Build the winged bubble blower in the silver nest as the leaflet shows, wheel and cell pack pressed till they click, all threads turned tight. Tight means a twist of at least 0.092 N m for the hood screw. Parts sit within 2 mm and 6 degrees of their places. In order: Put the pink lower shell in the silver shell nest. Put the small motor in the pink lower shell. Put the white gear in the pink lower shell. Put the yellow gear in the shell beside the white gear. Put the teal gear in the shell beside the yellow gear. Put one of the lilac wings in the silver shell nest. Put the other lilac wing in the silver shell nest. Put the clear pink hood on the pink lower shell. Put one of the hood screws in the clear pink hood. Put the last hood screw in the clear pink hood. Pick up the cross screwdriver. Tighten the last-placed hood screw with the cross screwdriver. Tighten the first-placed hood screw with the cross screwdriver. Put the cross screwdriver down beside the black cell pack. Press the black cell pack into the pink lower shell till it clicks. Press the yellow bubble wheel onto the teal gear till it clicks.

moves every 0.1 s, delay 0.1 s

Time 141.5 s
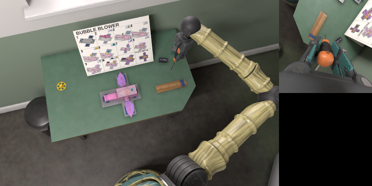C570 R541786402492599494438500579030e637756337

R444495466501459498500
R445497466501459499500
R446499467501459500500
R447501468502458500500
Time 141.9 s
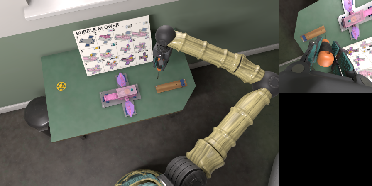C570 R517784387499600493404501528030e626741347

R447503469502458501500
R449505470502459501500
R451507471501459502500e465478521
R452508472501460503500
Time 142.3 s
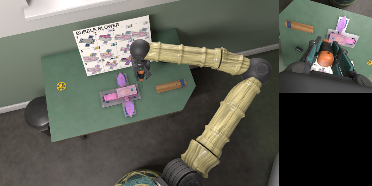C570 R494786373503600497406502467030e611729357

R452509471501462502500
R461514476501471502500
R473520484501481502500
R488523493500490502500
